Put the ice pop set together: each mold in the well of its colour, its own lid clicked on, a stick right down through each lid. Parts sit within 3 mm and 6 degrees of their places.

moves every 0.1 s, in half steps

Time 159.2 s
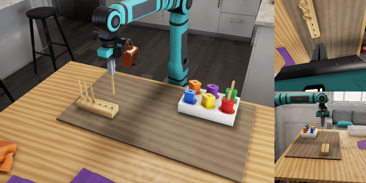C537 R470648477499600500544500590002

R651452510
R654456509
R656462510
R658464510
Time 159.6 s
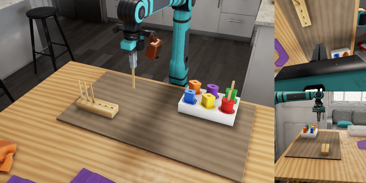C537 R493641478499600500545500590002

R658468510
R658472510
R658474510
R658478510
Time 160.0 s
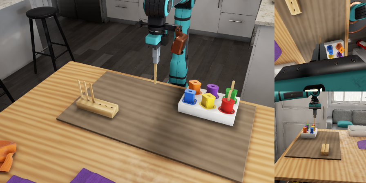C537 R519636479499600500544500590002

R659480511
R659484511
R660486510499498497500
R660490510
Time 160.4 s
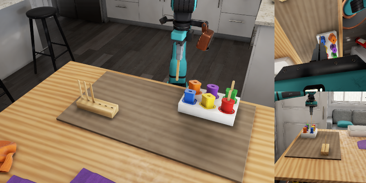C537 R540634480499600500544501590002

R660496510
R660502510
R653510510
R642520510
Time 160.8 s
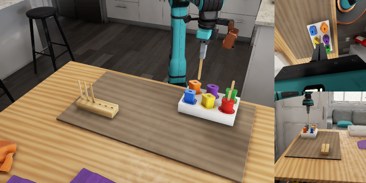C537 R563634481499600500544501590002

R618526509
R584532506
R551530505
R525524503
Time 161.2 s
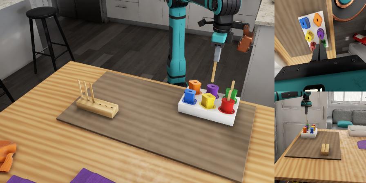C537 R579639481500600500544500590002

R513516502
R504508502
hold
hold
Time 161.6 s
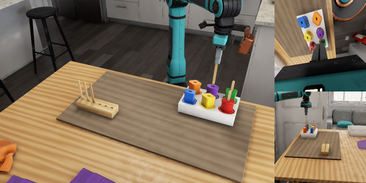C537 R580641481500600500544500590002

hold
hold
R501498503
hold
R500498504
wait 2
R499512502
R499526502500502500500
R499534502
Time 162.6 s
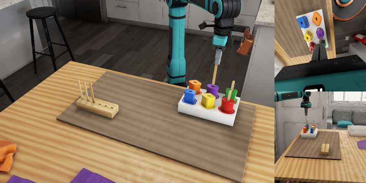C537 R580642481500600500544500590002

R501534503
R501540503
R501556503
R501580503
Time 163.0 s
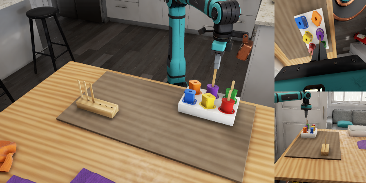C537 R580648481500600500545500590002

R501596503
R501598503
R499590502
R499570502
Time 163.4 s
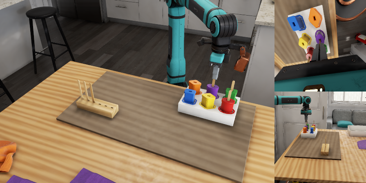C537 R580662481500600500545500590002

R499548502
R501528503
hold
hold
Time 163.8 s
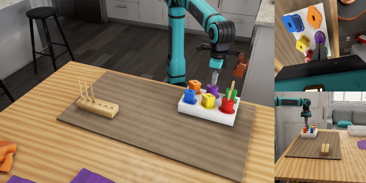C537 R580666482500600499545501590002

hold
R499510502500500500516
hold
hold
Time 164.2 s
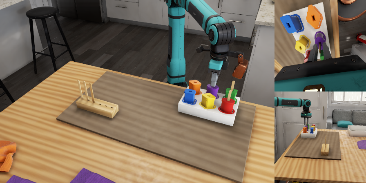C537 R580668481500600500545500590018

R501498503500500500500
R501494503
R501480503
R501460503
